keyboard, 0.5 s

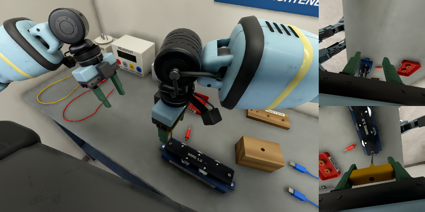R 35 334 209, 2 100 1, -55 2 -83, 75. L -142 327 315, 28 94 -18, 51 1 86, 54. Base. Camera 485, 0 76 65, 100 0 0

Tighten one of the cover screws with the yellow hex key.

R> a1 f7 e9 x11
